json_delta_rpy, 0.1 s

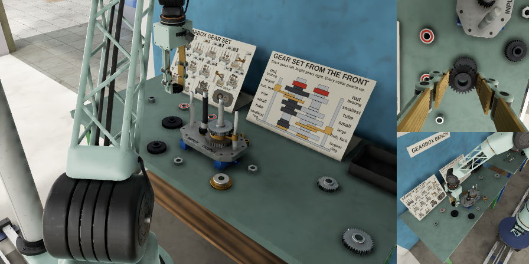R 691 533 189, 1 2 -100, -100 0 -1, 54. Camera -160 -394 798, 61 57 -55, 69 -73 0

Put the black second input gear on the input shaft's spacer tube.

{"arm": {"position": {"x": -3.0, "y": -17.1, "z": 14.0}, "grip": 0.25}}
